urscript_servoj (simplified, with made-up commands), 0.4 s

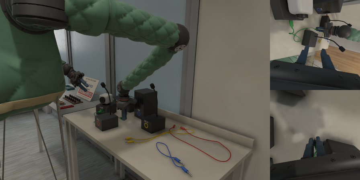R joints 84 3 -125 90 -99 54 -22, 642 173 51, 2 1 -100, -91 -42 -2, 9. L joints 63 93 -100 118 149 -33 -22, 517 448 225, 28 -79 -55, -1 -58 82, 37. Torso joints 887. Base. Camera -88 -784 539, 63 74 -24, 76 -65 0
right: servoj([1.4654, 0.0487, -2.1883, 1.5762, -1.7347, 0.9427, -0.3803])
right: rq_move(235)
left: servoj([1.1056, 1.6201, -1.7510, 2.0593, 2.5994, -0.5772, -0.3831])
left: rq_move(170)
set_torso([0.887])
set_base([0.000, 0.000, 0.0000])

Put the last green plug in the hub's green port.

right: servoj([1.5625, 0.0000, -2.1382, 1.5869, -1.7615, 0.9102, -0.5859])
right: rq_move(255)
left: servoj([1.1067, 1.6223, -1.7493, 2.0613, 2.5966, -0.5786, -0.3784])
set_torso([0.886])
